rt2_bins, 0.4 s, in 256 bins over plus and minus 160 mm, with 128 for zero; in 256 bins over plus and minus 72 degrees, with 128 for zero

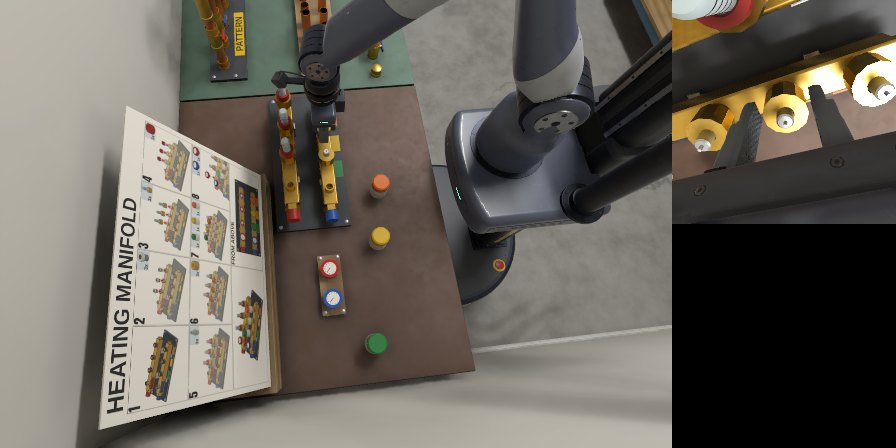R 460 -95 85, -2 0 -100, -5 -100 0, 44. Base. Camera 507 369 801, -6 -31 -95, -99 12 3

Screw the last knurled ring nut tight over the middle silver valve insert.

0 128 128 128 128 127 211 152 128 128 128
